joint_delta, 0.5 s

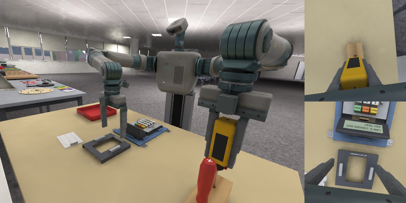R joints 95 19 -102 83 -84 80 -105, 669 -66 72, 0 0 -100, 20 98 0, 128. L joints 100 36 -101 59 100 -90 9, 761 366 163, 0 0 -100, 24 97 0, 42. Torso joints 644. Base. Camera 1103 351 376, -85 -44 -27, -47 88 5

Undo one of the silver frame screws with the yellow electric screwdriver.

R501500500501500500500500 L568495499540532446545490 T499 B500500500
